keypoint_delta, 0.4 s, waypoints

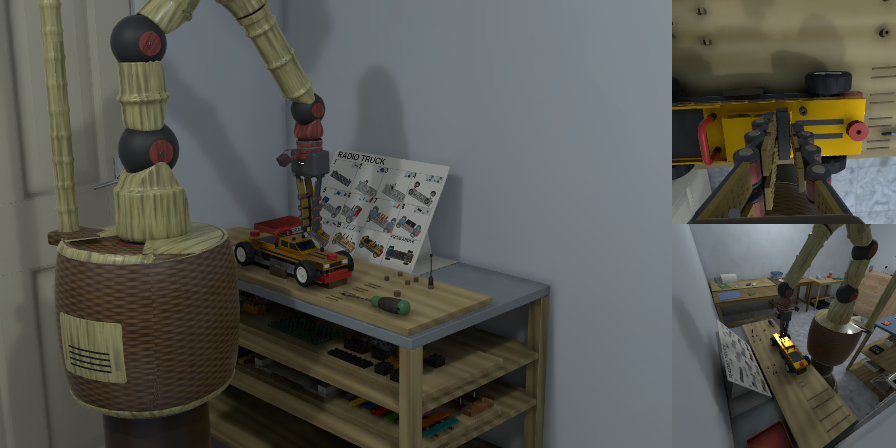R -65 542 2167, 2 100 -1, 67 -2 -74, 13. Camera 697, 0 25 97, 100 1 0

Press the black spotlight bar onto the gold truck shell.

R468496510505500491488500509
